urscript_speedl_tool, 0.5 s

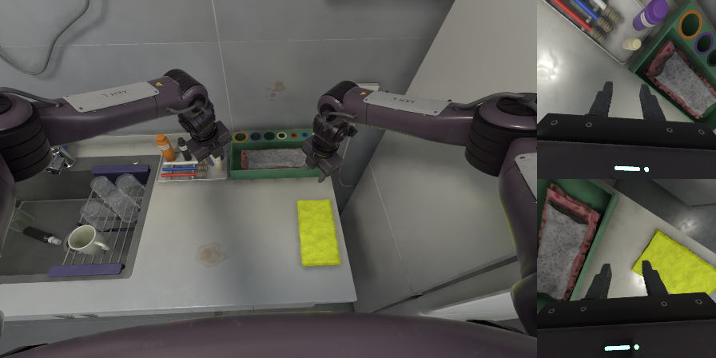R 145 642 456, -1 100 8, 59 7 -80, 44. L -154 606 488, 4 98 22, 79 -17 60, 39. Base. Camera 766, 0 83 56, 100 0 0

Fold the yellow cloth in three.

speedl(in_tool([-0.024, 0.053, 0.043, -0.15, -0.04, 0.55]), a=5) # right
rq_move(153) # right
speedl(in_tool([0.001, -0.081, 0.010, 0.09, -0.04, -0.51]), a=5) # left
rq_move(158) # left
set_base([0.000, 0.000, 0.000])
